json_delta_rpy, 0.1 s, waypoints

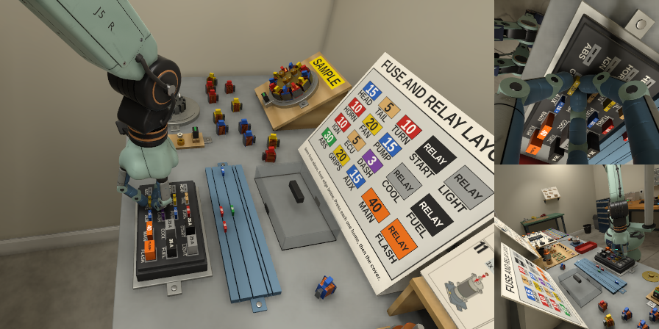R 305 260 52, -7 1 -100, 99 -9 -7, 6, tips 0 -13 144, 7 7 143, -7 7 143. Base. Camera 310 -172 520, 29 69 -66, 95 -31 9

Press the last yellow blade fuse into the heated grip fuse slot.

{"arm": {"position": {"x": -0.1, "y": -0.1, "z": 0.0}, "rotation": {"roll": -0.2, "pitch": -0.7, "yaw": 0.0}, "grip": 0.05, "thumb": {"thumb_x": 0.0, "thumb_y": 0.3, "thumb_z": 0.3}, "index": {"index_x": 0.9, "index_y": 0.5, "index_z": 0.4}, "middle": {"middle_x": -1.1, "middle_y": 0.6, "middle_z": 0.4}}, "base": {"forward": -0.2, "left": -0.2, "turn_left": 0.0}}
